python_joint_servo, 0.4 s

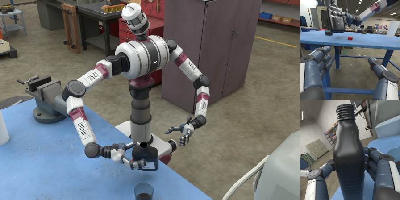R joints 91 75 50 73 44 -58 -23, 591 -479 1059, 76 64 0, 59 -70 -41, 51, tips 0 -34 144, 23 34 146, 0 35 147, -23 35 146. L joints 50 21 92 73 -3 -38 -38, 480 -128 914, 0 -100 0, -100 0 0, 94, tips 0 57 145, 23 -55 147, 0 -55 147, -23 -55 147. Torso joints 281. Camera 1288 -1098 1902, -63 59 -51, 68 73 1
right.servo_j([1.593, 1.313, 0.866, 1.270, 0.760, -1.009, -0.394])
right.gripper.move(0.051)
right.move_thumb(0.000, -0.034, 0.144)
right.move_index(0.023, 0.034, 0.146)
right.move_middle(0.000, 0.035, 0.147)
right.move_ring(-0.023, 0.035, 0.146)
left.servo_j([0.878, 0.364, 1.602, 1.266, -0.045, -0.670, -0.661])
left.gripper.move(0.094)
left.move_thumb(0.000, 0.057, 0.145)
left.move_index(0.023, -0.055, 0.147)
left.move_middle(0.000, -0.055, 0.147)
left.move_ring(-0.023, -0.055, 0.147)
torso.move(0.281)

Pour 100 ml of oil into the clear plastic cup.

right.servo_j([1.515, 1.300, 0.899, 1.243, 0.788, -1.047, -0.720])
right.gripper.move(0.036)
right.move_thumb(0.000, 0.000, 0.131)
right.move_index(0.023, 0.014, 0.141)
right.move_middle(0.000, 0.013, 0.142)
right.move_ring(-0.023, 0.014, 0.142)
left.servo_j([0.877, 0.366, 1.602, 1.269, -0.045, -0.669, -0.662])
left.gripper.move(0.095)
left.move_index(0.023, -0.056, 0.147)
left.move_middle(0.000, -0.056, 0.147)
left.move_ring(-0.023, -0.056, 0.146)
